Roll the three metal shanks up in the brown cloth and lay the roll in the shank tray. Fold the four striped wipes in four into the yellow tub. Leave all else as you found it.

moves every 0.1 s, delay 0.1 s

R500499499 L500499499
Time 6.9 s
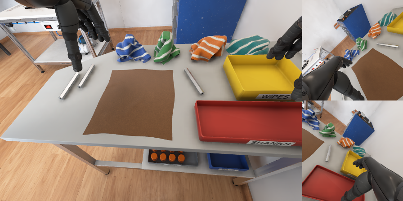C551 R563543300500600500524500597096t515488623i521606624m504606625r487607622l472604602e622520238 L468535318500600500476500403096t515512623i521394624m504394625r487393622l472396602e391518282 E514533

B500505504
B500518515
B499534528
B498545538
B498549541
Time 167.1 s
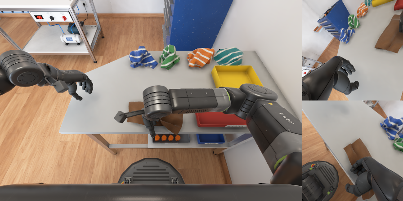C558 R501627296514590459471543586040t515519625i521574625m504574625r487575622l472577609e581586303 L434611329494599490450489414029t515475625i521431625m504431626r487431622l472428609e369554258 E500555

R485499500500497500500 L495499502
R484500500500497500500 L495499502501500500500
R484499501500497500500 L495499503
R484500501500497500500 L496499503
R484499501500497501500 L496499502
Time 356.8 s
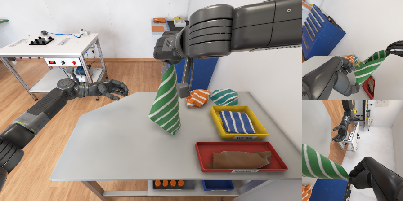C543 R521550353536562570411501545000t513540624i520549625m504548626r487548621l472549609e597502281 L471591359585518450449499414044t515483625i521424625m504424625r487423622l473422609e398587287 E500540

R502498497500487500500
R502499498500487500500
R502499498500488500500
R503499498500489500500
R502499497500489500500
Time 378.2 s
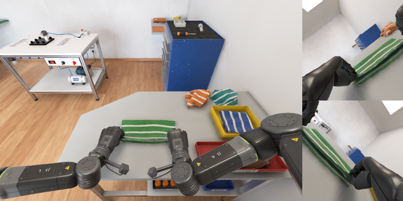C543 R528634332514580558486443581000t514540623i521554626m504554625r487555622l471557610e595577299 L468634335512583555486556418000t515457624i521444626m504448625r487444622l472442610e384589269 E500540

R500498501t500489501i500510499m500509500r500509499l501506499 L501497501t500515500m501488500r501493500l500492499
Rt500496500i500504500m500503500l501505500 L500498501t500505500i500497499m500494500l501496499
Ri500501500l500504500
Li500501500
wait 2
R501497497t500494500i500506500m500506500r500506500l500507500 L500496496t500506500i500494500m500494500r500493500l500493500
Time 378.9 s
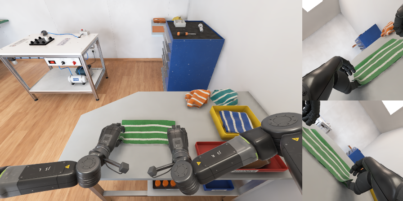C543 R528633332514580558486443581023t515528624i521566625m504566625r487566621l473568609e595576299 L468633335512583555486556418023t515472624i521434625m504434625r488434622l473432609e384589269 E500540

R500494495t500491500i500508500m500509500r500509500l500509500 L500493493i500493500m500493500
R500491492i500507500 L500490491
R499490491 L499488491
R499489492m500501500 L498487491t500501500
R498489494 L498487492
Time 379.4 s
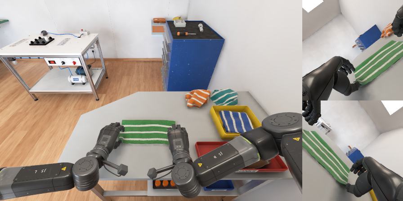C543 R527631330514580558486444581040t515520624i521574625m504574625r487575621l473576609e595576299 L468630332512583555486556418035t515478624i521428625m504428625r488427622l473425609e383588268 E500540

R498489496 L498487496500501500500
R497489498499498500500e500491502 L497487499499501499500
R496488501497495501500e506484501 L495487501497502498500
R495488502494492501500e512480499 L493487502496504497500
R494488504492488501500e516475497 L492488503494505495500
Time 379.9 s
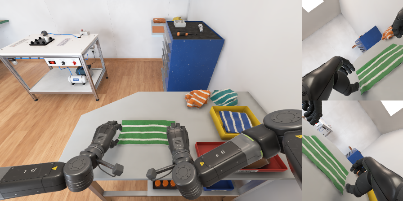C543 R526626328512581557484445582040t515519624i521574625m504575625r487575621l473576609e596573300 L466624331514583553486555418036t515478624i521427625m504427625r488427622l473425609e380584266 E500540

R492487504491486501500e519473495 L491487504493506494500
R491487505490484501500e521471492 L489487504491506493500
R491488505489483501500e520469491 L488487504491507492500
R491490506489483500500 L488488505491506492500
R491492506490483500500 L488488505491506491500
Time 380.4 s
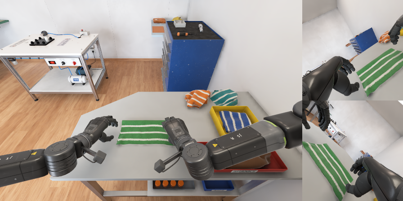C543 R521621330500589546467457584040t515519624i521574625m504575625r487575621l473576609e605559297 L462619332526587541483546413036t515478624i521427625m504427625r488427622l473425609e373572260 E500540

R490493506491484499500 L489487505491505491500
R491496506492485499500 L489488504492505491500
R491498506493485499500 L489488504493504491500
R491499506494485499500 L489489504493504491500
R491500506494484498500e493479503 L489488505492504490500
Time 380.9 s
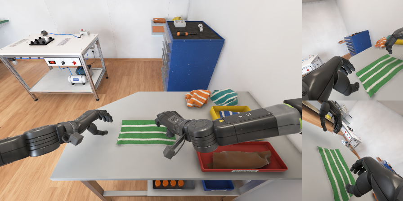C543 R516618333491595529443471577040t515519624i521574625m504575625r487575621l473576609e608548295 L457613334543587525480536409036t515478624i521427625m504427625r488427622l473425609e369563254 E500540

R491500507494484498500e487474506 L489488505492504489500
R492500507496487499500 L490489504494503490500e498482498
R494500505497490499500 L493493502496502493500
R495499504497491499500 L494492502496502494500
R496500503497491499500 L494495502495502494500
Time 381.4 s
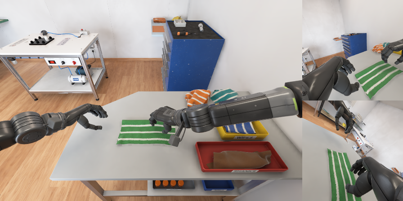C543 R511618336488598517423480561040t515519624i521574625m504575625r487575621l473576609e603538297 L452607336559580511480528406036t515478624i521427625m504427625r488427622l473425609e368555252 E500540

R495500504497490499500 L493492503496502493500
R494500505497489498500 L493492503495502492500
R492501506497488498500 L492491503495502490500
R491501507497486497500 L491491503494503489500
R491501507498486497500 L491491503494503489500
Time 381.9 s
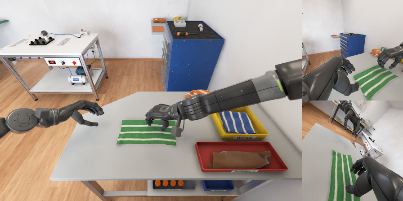C543 R508619339488599509413485547040t515519624i521574625m504575625r487575621l473576609e591526300 L448604338570572502480522405036t515478624i521427625m504427625r488427622l473425609e367556251 E500540

R493499507498488498500e469488505 L494491503495502490500
R495501504498491498500e484499504 L496493502496501492500
R498502503498492497500e487502504 L497493502496501493500
R496502504499491498500 L496493502496501493500
R493502505499489497500 L494493503496501492500
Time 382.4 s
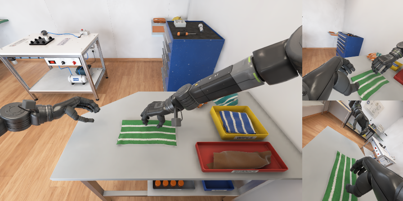C543 R504620341491600503405491529040t515519624i521574625m504575625r487575621l473576609e577520303 L445600339580560494480517404036t515478624i521427625m504427625r488427622l473425609e368558251 E500540

R492503505499489497500e483506506 L494494503495501492500e501508502
R493503504499490497500e487508506 L495495503495501492500e501509502
R495506503499492498500 L496497502496500493500e501507501
R495508503500492498500 L498496502497500494500e501505501
R496509502500494498500 L498497502497500496500e501505501
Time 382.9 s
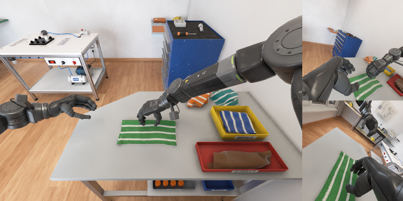C543 R501622344496600500401496512040t515519624i521574625m504575625r487575621l473576609e569523305 L442597341587547489481512403036t515478624i521427625m504427625r488427622l473425609e368561252 E500540

R497508502500495499500e494512505 L499497502498499497500
R499505500e500509503 L499498500499499498500
Re502506502 L501498499
R501499499501500500500
L501498499500500500500
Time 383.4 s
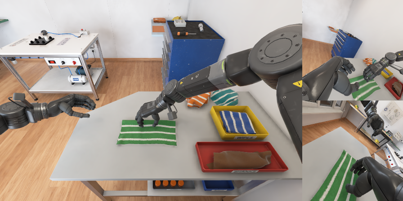C543 R499626345498600500400498504040t515519624i521574625m504575625r487575621l473576609e567527307 L441597341590542488482510402036t515478624i521427625m504427625r488427622l473425609e369563252 E500540

hold
R500501499
R501505499
R501510499e500512504
R501515499e504518505
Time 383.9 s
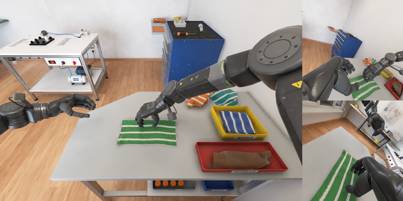C543 R499627345498600500400498504040t515519624i521574625m504575625r487575621l473576609e567528307 L441597342590542488482510402036t515478624i521427625m504427625r488427622l473425609e369563253 E500540

R500517500500500500500e504519505
R501515500e503518504
R500512499e501514503 L501499499
R501509499e502511502
R501507499e500509502
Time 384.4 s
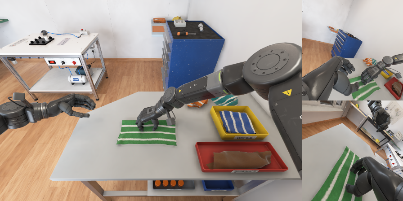C543 R499634345498600500400498504040t515519624i521574625m504575625r487575621l473576609e569536309 L441597341590542488482510402036t515478624i521427625m504427625r488427622l473425609e369563252 E500540

R501506499e502508501
R500504499e501507501
R501503499e502507501
R501502499e502506501
hold
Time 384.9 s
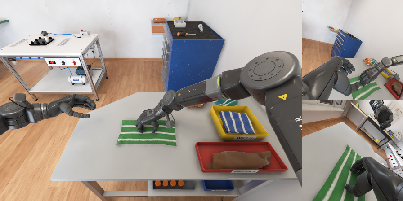C543 R499638345498600500400498504041t515519624i521574625m504574625r487575621l473576609e570540310 L441597342590542488482510402036t515478624i521427625m504427625r488427622l473425609e369563253 E500540

Rt500501501
hold
hold
Rt500502500i500499500m500498500r500499500l500499500
Rt500506500i500496500m500495500r500496500l500496500
Rm500495500
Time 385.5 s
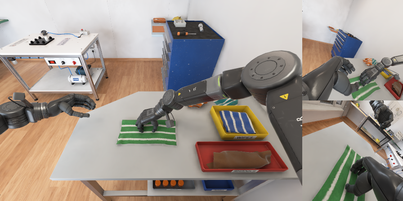C543 R499637345499600500400499505040t515519625i521574625m504574625r487575621l473576609e570540310 L441596342590542488482510402036t515478624i521427625m504427625r488427622l473425609e369563253 E500540

Ri500496500m500495500r500496500l500496500
R501503498t500506499i500496500m500495500r500496500l500496500
Rt500506499i500496500m500495500r500496500l500495500
Rt500506500i500496500m500495500r500496500l500495500
Ri500496500m500495500r500496500l500495500
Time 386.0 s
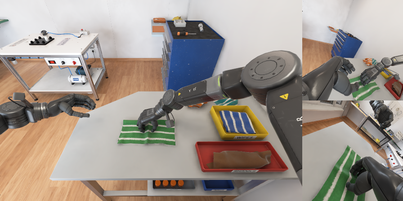C543 R499638345499600500400499505027t515525624i521567625m504566625r487568621l472570609e570540310 L441597342590542488482510402036t515478624i521427625m504427625r488427622l473425609e369563253 E500540

Rt500504500i500496500m500495500r500496500l500494500
Rt500506500i500496500m500494500r500496500l500494500
Ri500496500m500494500r500496500l500494500
Rt500506500i500496500m500494500r500496500l500494500
Rt500506499i500496500m500494499r500496500l500494500
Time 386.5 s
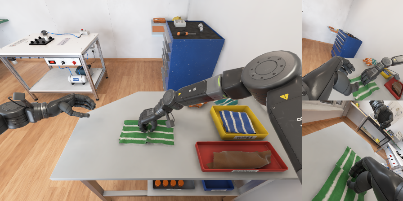C543 R499637345498600500400498505015t515530625i521561625m504558626r487562621l472561610e570540310 L441597342590542488482510402036t515478624i521427625m504427625r488427622l473425609e369563253 E500540

Rt500506499i500495500m500494499r500496500l500494500
Rt500506500i500495500m500494500r500496500l501494500
Ri500495500m500495500r500496500l501494500
Rt501500500i500495500m500494500r500496500
Ri500494499m500495499r500495500
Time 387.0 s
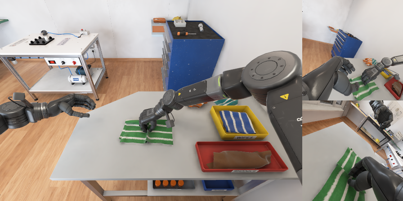C543 R499637345498600500400498505004t514534625i521555626m504552626r487557621l472552610e570540310 L441597342590542488482510402036t515478624i521427625m504427625r488427622l473425609e369563253 E500540

Ri500494499m500497499r500495500
Rt501506499i500497499m500498499r500494500
Rt502514497i499495498m501496498
Rt502522493i499491496m501493497
Rt503527490i499489495m501492496
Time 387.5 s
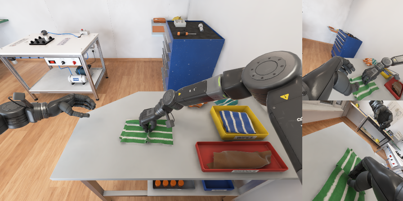C543 R499637345498600500400498505001t514533625i521549625m504549626r487548621l473549610e570540310 L441597342590542488482510402036t515478624i521427625m504427625r488427622l473425609e369563253 E500540

hold
hold
hold
hold
R502502498
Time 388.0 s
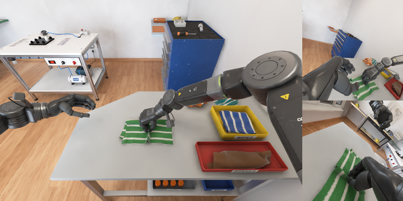C543 R499637346498600500400498505000t515535625i522550625m504549627r487547621l473549610e570540310 L441596342590542488482510402036t515478624i521427625m504427625r488427622l473425609e369563253 E500540

R502499498
R502496498e502500500
R501493498e504498499
R501490498e504497499
R501488498e503495499
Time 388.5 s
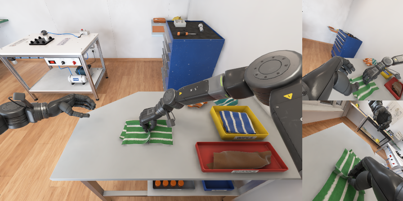C543 R499636345498600500400498504000t515537624i522550626m504549627r487547621l473549610e571539309 L441597341590542488482510402036t515478624i521427625m504427625r488427622l473425609e369563252 E500540

R501487500e504494498
R501489499e502496499
R501490500e502496499
R501493499e501499500
Re501500500
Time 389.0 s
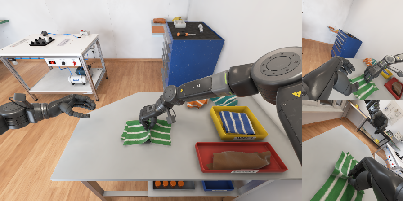C543 R499631345498600500400498504000t515537624i522551626m504549627r487547621l473549610e573537309 L441597342590542488482510402036t515478624i521427625m504427625r488427622l473425609e369563253 E500540

hold
hold
hold
hold
hold
R501494499500500499500
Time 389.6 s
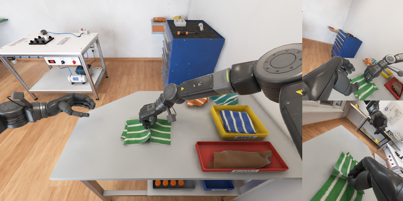C543 R499629345498600500400498504000t515537624i522551626m504549627r487547621l473549610e574536308 L441596341590542488482510402036t515478624i521427625m504427625r488427622l473425609e368563252 E500540

R501488499
R500483499
R501480499
R501477500
R502475500
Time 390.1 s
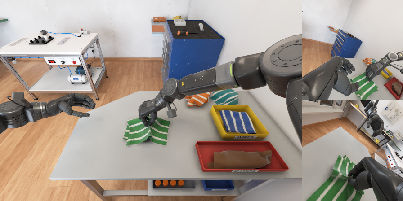C543 R499623345499600500400499504000t515537624i522551626m504549627r487547621l473549610e574531307 L441596341590542488482510402036t515478624i521427625m504427625r488427622l473425609e369563252 E500540

R502475499500500499500
R502475499
R501476499
R502477500
R503479501
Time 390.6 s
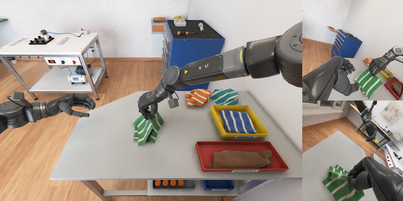C543 R500611345500600500400500504000t515537624i522551626m504549627r487547621l473549610e574523304 L441596341590542488482510402036t515478624i521427625m504427625r488427622l473425609e369563252 E500540

R504481501
R506482501500499500500
R508482501e507495497
R509483502500499500500e511498497
R509485502e511501498
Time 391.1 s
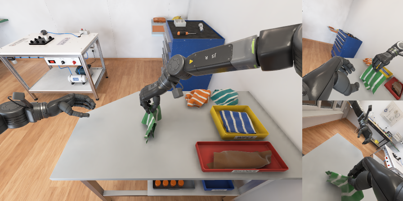C543 R502602346500600500400500503000t515537624i522551626m504549627r487547621l473549610e577519302 L441597341590542488482510402036t515478624i521427625m504427625r488427622l473425609e369563252 E500540

R508488501e508502499
R506490501500499500500e505499498
R504494500
hold
R501499499
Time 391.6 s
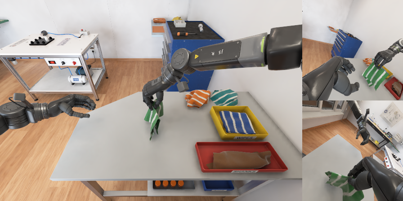C543 R505598347500600500400500502000t515537624i522551626m504549627r487547621l473549610e580519301 L441597342590542488482510402036t515478624i521427625m504427625r488427622l473425609e369563253 E500540

hold
hold
hold
hold
hold
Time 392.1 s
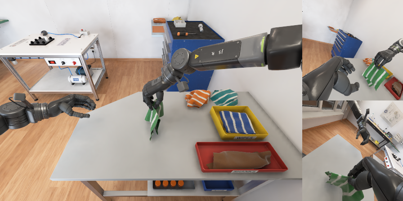C543 R505598347500600500400500502000t515537624i522551626m504549627r487547621l473549610e580519301 L441597342590542488482510402036t515478624i521427625m504427625r488427622l473425609e369563253 E500540

hold
hold
hold
hold
hold
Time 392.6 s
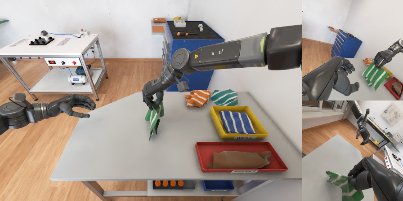C543 R505598347500600500400500502000t515537624i522551626m504549627r487547621l473549610e580519301 L441597342590542488482510402036t515478624i521427625m504427625r488427622l473425609e369563253 E500540

hold
hold
hold
R504502500
R507507501500500501500
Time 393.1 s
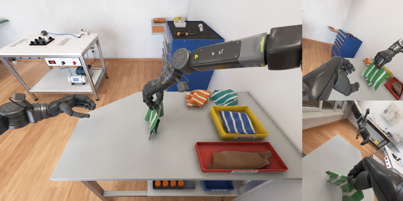C543 R505598347500600500400500502000t515537624i522551626m504549627r487547621l473549610e580519301 L441597342590542488482510402036t515478624i521427625m504427625r488427622l473425609e369563253 E500540

R510511502500500502500
R512513503500499502500
R514515503500499502500
R516517503500499502500
R516517503500500502500
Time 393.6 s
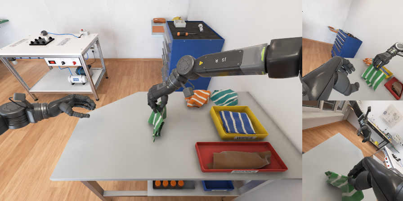C543 R510605349497600500400497501000t515537624i522551626m504549627r487547621l473549610e584524302 L441597342590542488482510402036t515478624i521427625m504427625r488427622l473425609e369563253 E500540

R517516503500500503500
R517515503
R518515503500500502500
R518515503501500502500
R519515502500500503500
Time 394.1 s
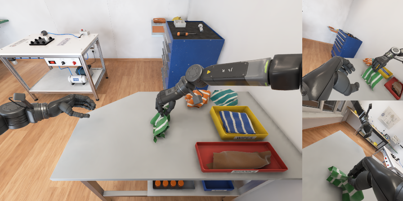C543 R518614351493600500400493501000t515538624i522551626m504549627r487547621l473549610e591532302 L441597342590542488482510402036t515478624i521427625m504427625r488427622l473425609e368563253 E500540

R520514502500500503500
R521514502500500503500
R521514502500500503500
R522513503500500503500
R522512502
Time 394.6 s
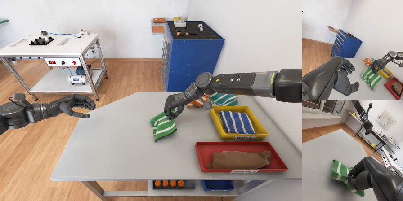C543 R528621352488599500401488501000t515538624i522551626m504549627r487547621l473549610e598541300 L441597342590542488482510402036t515478624i521427625m504427625r488427622l473425609e368563253 E500540

R523511502500500502500
R523511501500500503500
R524511502500500504500
R525510502500500503500
R525509502501500503500
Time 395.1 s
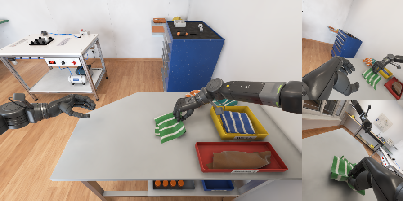C543 R539627354483599500401483501000t515538624i522551626m504549627r487547621l473549610e604548298 L441597342590542488482510402036t515478624i521427625m504427625r488427622l473425609e368563253 E500540

R525509501501500503500
R523508501500500503500
R522505501
R520503501
R518501500
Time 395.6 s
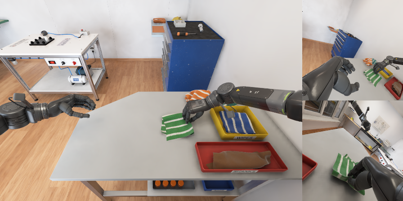C543 R550632355479598500402479501000t515538624i522551626m504549627r487547621l473549610e608554294 L441597342590542488482510402036t515478624i521427625m504427625r488427622l473425609e368563253 E500540

R517501500
R516501500
R516501500
R516500500
R515500500
